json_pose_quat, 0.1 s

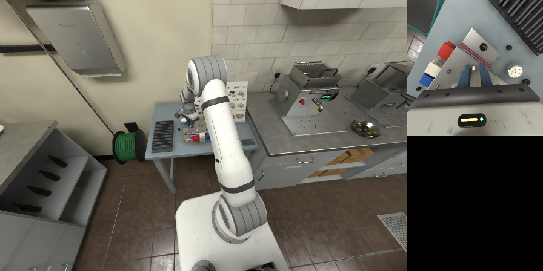R 633 70 962, 0 1 -100, 80 61 0, 19. Base. Camera -1 132 1620, 62 -15 -77, -23 -97 0
{"arm": {"position": [0.633, 0.070, 0.962], "rotation": [0.003, -0.444, -0.896, -0.001], "gripper": 0.019}, "base": [0.000, 0.000, 0.000]}

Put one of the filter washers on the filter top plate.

{"arm": {"position": [0.632, 0.069, 0.962], "rotation": [0.004, -0.444, -0.896, -0.002], "gripper": 0.029}}
